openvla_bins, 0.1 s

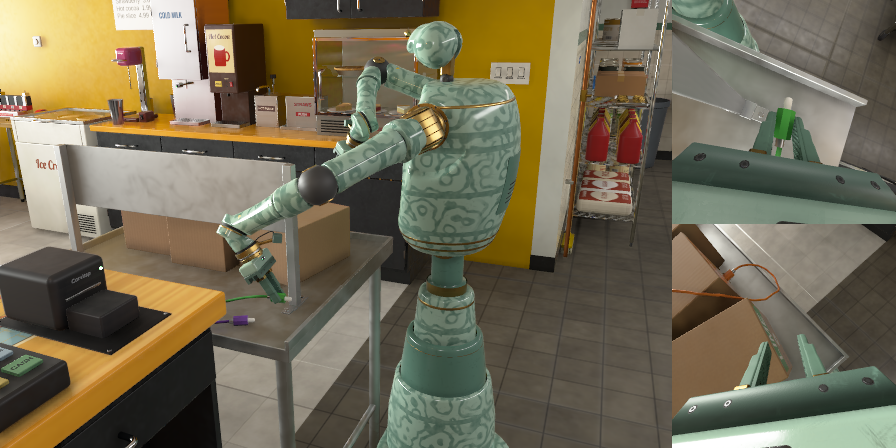R 23 -176 1957, -31 65 69, 81 -20 55, 38. L -153 189 1565, 52 84 15, -24 32 -92, 23. Base. Camera 750, -2 -95 -33

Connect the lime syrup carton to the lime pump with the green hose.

128 128 128 128 128 128 88 140 127 119 128 128 128 0 128 128 128
